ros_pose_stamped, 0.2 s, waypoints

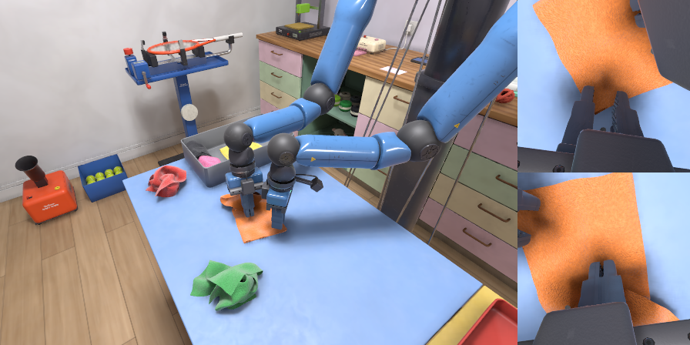R 568 -102 18, 7 25 -97, 96 -28 0, 2. L 526 -16 28, 6 2 -100, -77 -64 -6, 22. Base. Camera 850 402 607, -42 -66 -62, -83 56 -3
right_pose: {position: {x: 0.5682, y: -0.1015, z: 0.0176}, orientation: {x: -0.794, y: -0.594, z: -0.104, w: 0.077}}
right_gripper: {position: 0.0022}
left_pose: {position: {x: 0.5262, y: -0.0159, z: 0.0279}, orientation: {x: -0.904, y: 0.425, z: -0.025, w: 0.022}}
left_gripper: {position: 0.0217}
base: {forward: 0.0000, left: 0.0000, turn_left: 0.000}

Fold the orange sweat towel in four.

right_pose: {position: {x: 0.5679, y: -0.1016, z: 0.0134}, orientation: {x: -0.793, y: -0.594, z: -0.106, w: 0.079}}
right_gripper: {position: 0.0044}
left_pose: {position: {x: 0.5333, y: -0.0147, z: 0.0282}, orientation: {x: -0.843, y: 0.537, z: -0.003, w: 0.005}}
left_gripper: {position: 0.0297}
base: {forward: 0.0000, left: 0.0003, turn_left: 0.000}
